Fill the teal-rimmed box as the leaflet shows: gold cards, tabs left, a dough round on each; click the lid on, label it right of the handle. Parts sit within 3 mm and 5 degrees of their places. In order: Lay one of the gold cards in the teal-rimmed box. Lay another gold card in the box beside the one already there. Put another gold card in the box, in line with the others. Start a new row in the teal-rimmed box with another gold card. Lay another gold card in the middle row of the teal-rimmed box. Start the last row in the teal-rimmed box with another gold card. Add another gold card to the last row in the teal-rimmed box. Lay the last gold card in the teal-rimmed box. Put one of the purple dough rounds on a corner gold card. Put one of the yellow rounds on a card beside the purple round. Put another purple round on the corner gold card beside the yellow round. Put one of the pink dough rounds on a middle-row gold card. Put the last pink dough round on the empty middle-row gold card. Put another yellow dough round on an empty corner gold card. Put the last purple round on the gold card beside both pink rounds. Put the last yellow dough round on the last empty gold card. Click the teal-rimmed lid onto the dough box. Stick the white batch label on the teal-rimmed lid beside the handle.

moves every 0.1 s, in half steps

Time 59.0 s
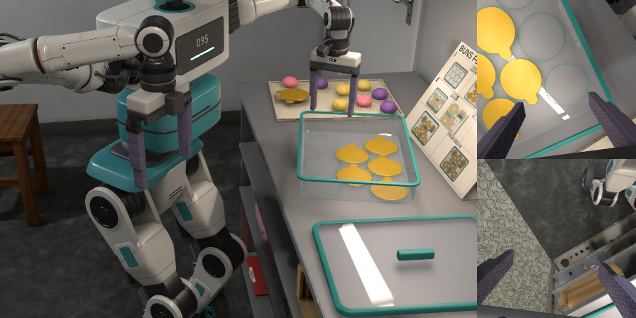C529 R458659521500600500553500585128e385607526 L559697669500600499408501539097e544631740

L467502631501454503500
L467502631504454501500
L467502631504454501500
L467502631501454503500
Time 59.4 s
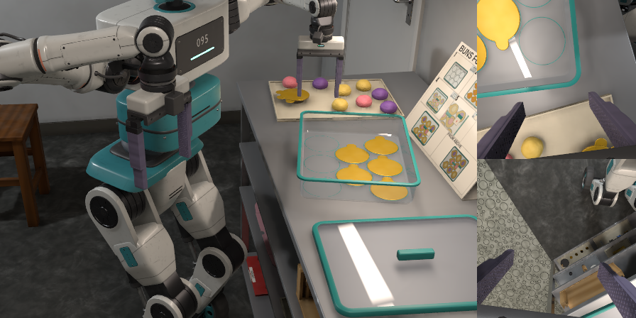C529 R458659521500600500553500585128e385607526 L552696698500600499400500505097e519636761

L467502631501456503500
L467504631502458501500e360522533
L468510629502462501500e369522517
L468518625504466501500e384512505
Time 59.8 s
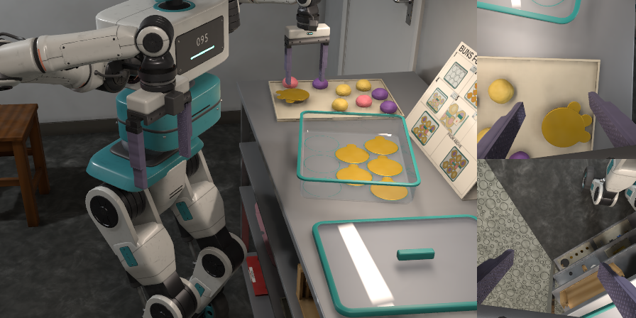C529 R458659521500600500553500585128e385606526 L545698726500600498403500475097e487640769

L473530612504472501500e409508496
L479544586502478501500e432510492
L486550557502486501500
L493544529502494501500
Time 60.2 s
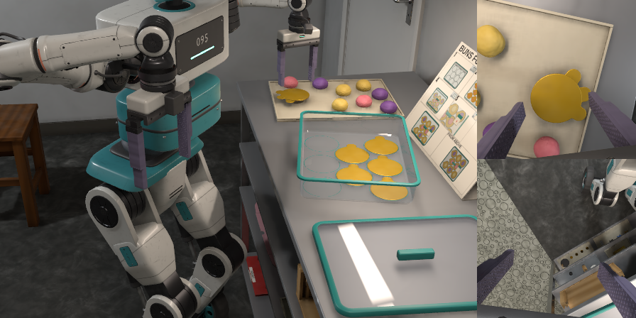C529 R458659521500600500553500585128e385606526 L541707742499600499408499461097e471642768

L498530510
L501514503
hold
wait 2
L500506500500500500506
